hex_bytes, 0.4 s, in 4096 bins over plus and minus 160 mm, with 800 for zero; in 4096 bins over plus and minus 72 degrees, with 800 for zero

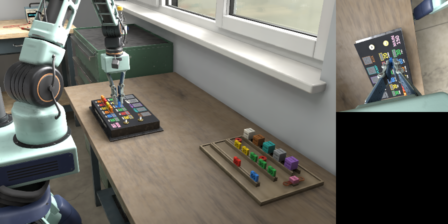R -196 522 1269, 1 100 -1, -91 1 -41, 8. Base. Camera 645, 0 41 91, 100 0 0

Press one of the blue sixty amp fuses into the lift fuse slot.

6C58A19158107FD800FFF800800800
